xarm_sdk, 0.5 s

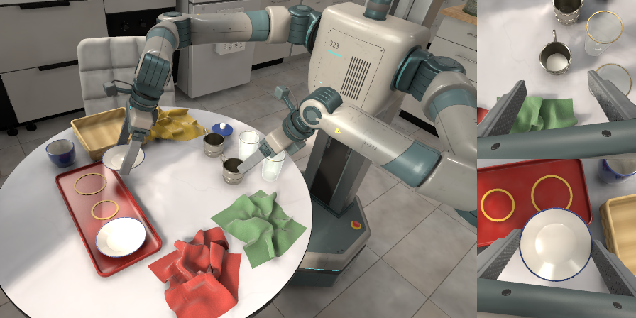R 769 -236 812, 33 -16 -93, -43 -90 0, 109. L 526 24 854, 4 -50 -86, -100 -9 0, 97. Camera 1058 428 1409, -58 -50 -64, -72 69 11
right.set_servo_cartesian([768.9, -236.1, 811.5, 180.0, -21.4, -25.5])
right.set_gripper_position(727)
left.set_servo_cartesian([526.4, 24.5, 854.0, 180.0, -30.3, -84.9])
left.set_gripper_position(641)

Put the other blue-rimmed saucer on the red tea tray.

right.set_servo_cartesian([853.7, -260.1, 801.5, 179.9, -22.1, -41.5])
right.set_gripper_position(710)
left.set_servo_cartesian([526.4, 24.9, 854.0, 180.0, -30.4, -84.9])
